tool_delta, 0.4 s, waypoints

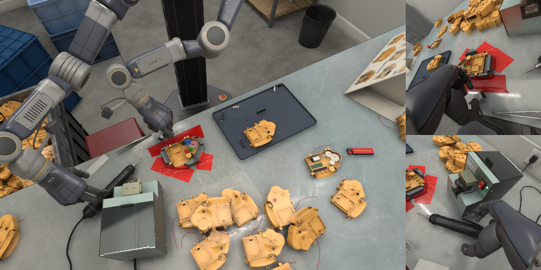R -338 656 235, 12 95 28, 73 10 -68, 60, tips 15 10 124, 23 84 125, 6 85 125, -10 40 66, -21 39 60. L -170 714 432, 2 100 0, -86 1 52, 11, tips 17 -27 105, 18 -64 106, 6 -44 73, -10 -40 65, -21 -39 59. Base. Camera 738, -4 86 51, 100 4 0

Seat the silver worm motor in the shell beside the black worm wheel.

R500500500500500500501t500500500i501501500m500500500r500500500l500500500 L500500520500501500502t500500501i499498501m500500501r500500502l500500501 B500500500
